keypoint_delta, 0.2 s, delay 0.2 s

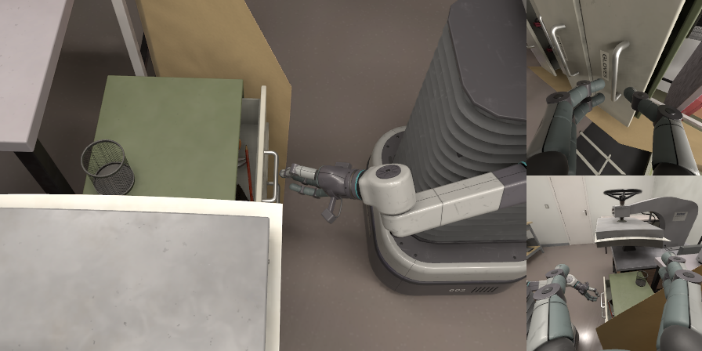R -30 533 886, -17 14 -98, -99 -3 17, 126, tips 0 -75 146, 12 74 147, -12 74 147. L 60 1047 551, -76 54 37, -57 -82 2, 26, tips 0 22 145, 12 -21 146, -12 -21 146. Camera 1157, 0 88 47, 100 0 0

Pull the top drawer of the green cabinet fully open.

R500500500 L475518513503504501498496501t500497500i500503500m500503500
